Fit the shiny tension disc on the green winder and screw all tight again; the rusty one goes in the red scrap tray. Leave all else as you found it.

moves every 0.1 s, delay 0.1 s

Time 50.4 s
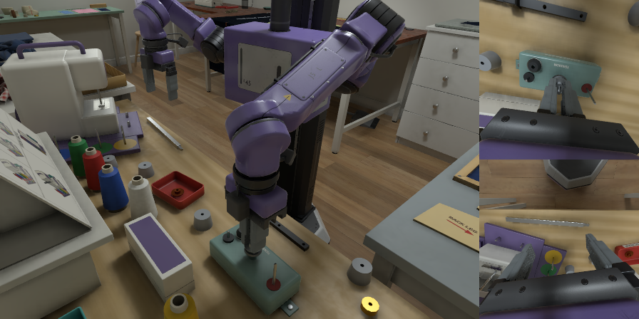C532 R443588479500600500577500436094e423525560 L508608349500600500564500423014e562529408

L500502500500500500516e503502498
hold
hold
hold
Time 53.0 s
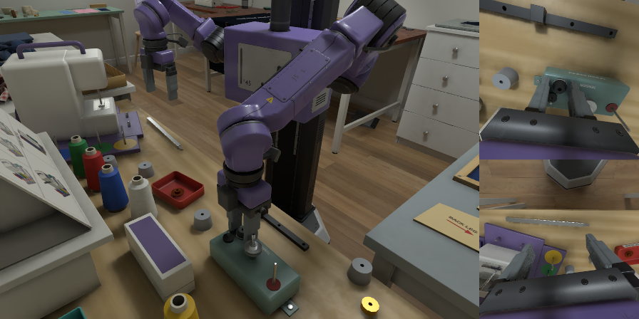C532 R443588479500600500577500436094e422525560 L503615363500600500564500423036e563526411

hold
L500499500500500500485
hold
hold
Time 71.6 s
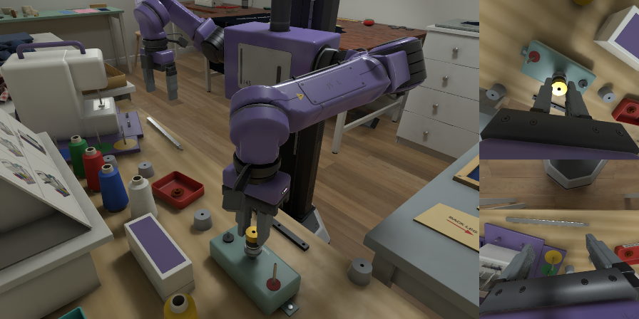C532 R443588479500600500577500436094e423525561 L508603349500600500420500561027e574543400

hold
hold
hold
L500500500500500500510
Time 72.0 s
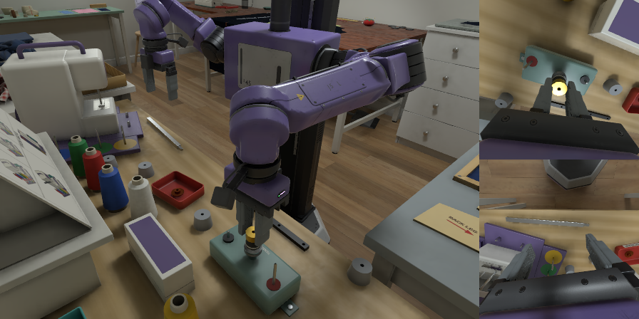C532 R443588479500600500577500436094e423525561 L508603349500600500426500568027e575544400

L500500500500500500508
hold
hold
L500500500500487500500
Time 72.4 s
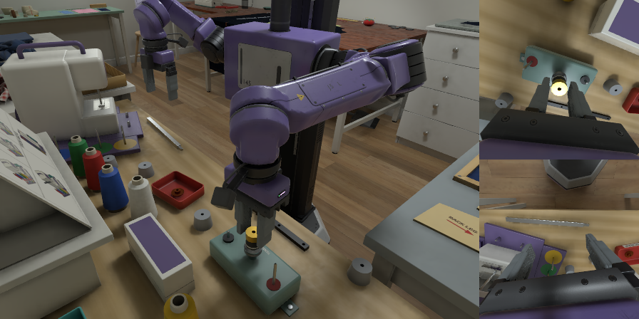C532 R443588479500600500577500436094e423525560 L508603349500600500426500568035e575544400

L500500500500463500500e498494502
L499499500500442500500
L500500500500433500500e496489504
L500499500500432500500
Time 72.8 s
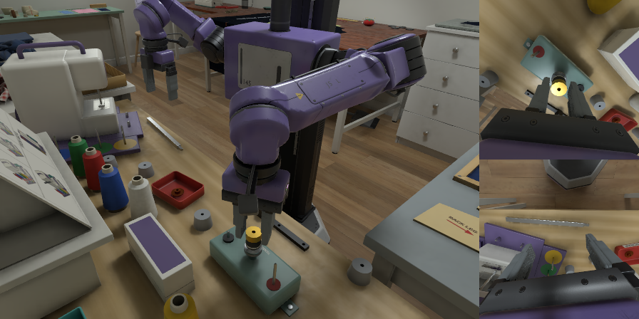C532 R443588479500600500577500436094e423525560 L508603349500600500403500523035e574542401

L500500501500432500500
L500500500500431500500e493487506
L500500500500431500500
L500499500500431500500
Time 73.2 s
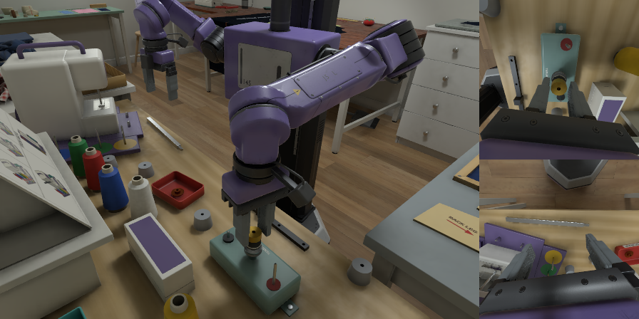C532 R443588479500600500577500436094e423525560 L508603349500600500421500438035e572537403

L500499500500432500500e491487507
L500499500500432500500
L501500500500432500500
L500500500500431500500
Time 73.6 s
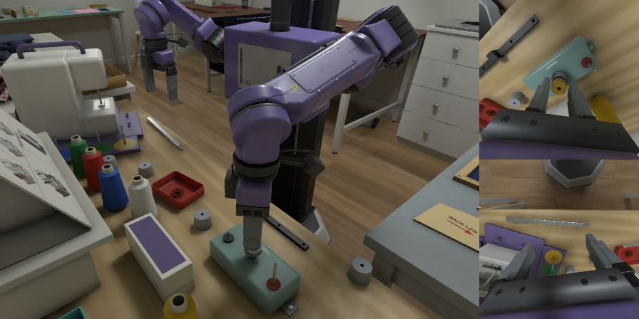C532 R443588479500600500577500436094e423525560 L508603349500600500499500400035e568532406

L500500500500431500500e487490508
L500500500500432500500
L500499500500432500500
L500499500500432500500
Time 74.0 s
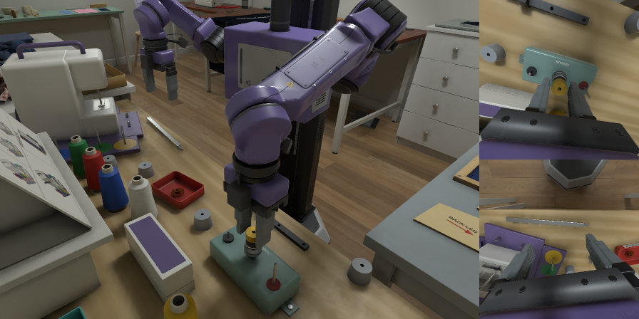C532 R443588479500600500577500436094e422525560 L508603349500600500578500437035e563528409

L500500500500432500500
L500500500500432500500
L500500500500431501500e486494509
L500500501500431500500
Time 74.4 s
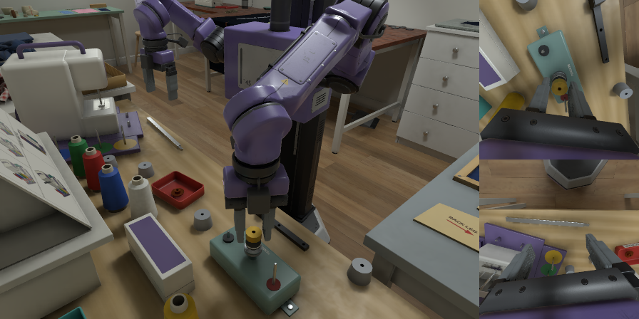C532 R443588479500600500577500436094e423525560 L508603349500600500598500521035e557524413

L501500501500432500500
L500500500500432500500
L500500500500432500500
L500500500500445500480
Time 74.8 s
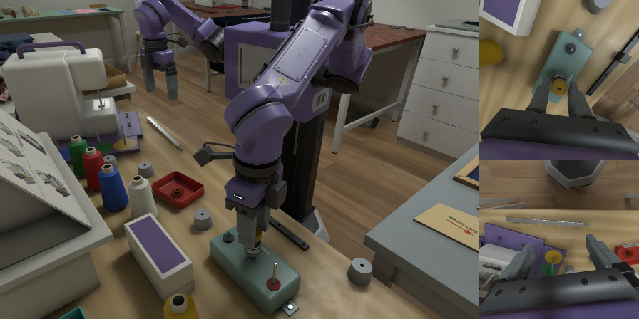C532 R443588479500600500577500436094e423525560 L508603349500600500544500590035e550523417

L500500500500469500500
hold
hold
L500500500500514500500
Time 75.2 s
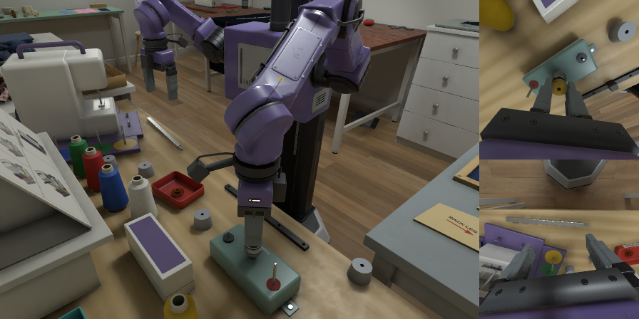C532 R443588479500600500577500436094e422525560 L508603349500600500507500600027e547523419

L500500500500537500500e512500494
L500500500500557500500
L500500500500567500500
L500500500500569500500
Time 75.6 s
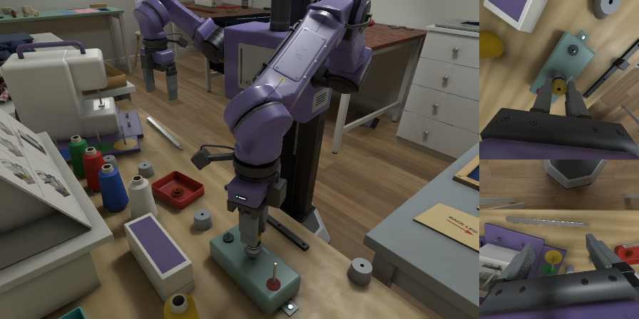C532 R443588479500600500577500436094e422525560 L508603349500600500554500584027e550523417

L500500500500569500500
L500500500500568500500
L500500500501568500500e519508488
L500500500501568500500
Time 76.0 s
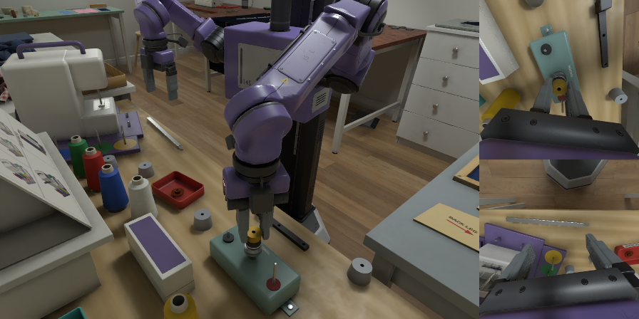C532 R443588479500600500577500436094e422525560 L508603349500600499600500509027e556524414

L500500500501568500500
L500500500500568500500
L500500500500569500500
L499500500500569500500e515513489
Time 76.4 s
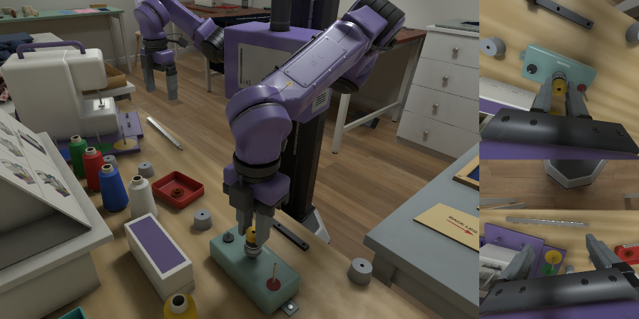C532 R443588479500600500577500436094e422525560 L508603349500600500570500428027e563527410

L499500500500569500500
L499500500500568500500
L499500500500568500500
L499500500501568500500
